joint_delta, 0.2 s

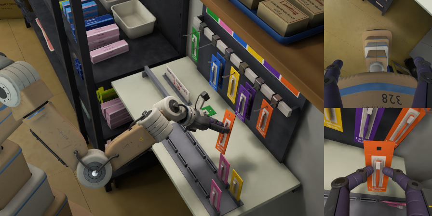R joints -13 45 44 97 -40 -52 136, 365 -739 180, 57 -59 -58, -53 -80 29, 15, tips 0 -16 146, 0 16 146. L joints 161 -15 -120 82 -35 73 -63, 283 -26 437, 0 0 -100, 0 -100 0, 126, tips 0 75 146, 0 -74 147. Torso joints 606. Base. Camera -442 -917 1124, 61 30 -73, 45 -89 1

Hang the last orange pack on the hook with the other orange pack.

R452471531510600585472485t500504499i500496499 B500500500
